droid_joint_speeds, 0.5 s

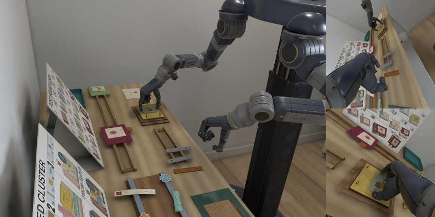R joints 88 42 -104 111 27 -62 30, 443 -240 37, 1 8 -100, 100 0 1, 43, tips 15 7 124, 15 86 125, 6 44 74, -10 40 66, -21 39 59. L joints 96 64 -106 119 84 -50 -63, 380 214 103, 35 1 -94, -25 96 -9, 20, tips 17 -23 107, 17 -71 108, 6 -44 74, -10 -40 66, -21 -39 59. Torso joints 590. Base. Camera 815 923 639, -32 -84 -44, -94 33 4

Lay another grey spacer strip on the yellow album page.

[-0.24, 0.35, 0.32, -0.10, 0.62, 0.03, -0.42, 0.52, 0.000, -0.005, 0.000, 0.000, 0.006, 0.000, 0.000, 0.000, 0.000, 0.000, 0.000, 0.000, 0.000, 0.000, 0.000, -0.40, -0.27, -0.12, -0.16, -0.22, 0.22, -0.29, 0.80, 0.000, 0.000, 0.000, 0.000, 0.000, 0.000, 0.000, 0.000, 0.000, 0.000, 0.000, 0.000, 0.000, 0.000, 0.000, 0.000, 0.000, 0.000, 0.000]
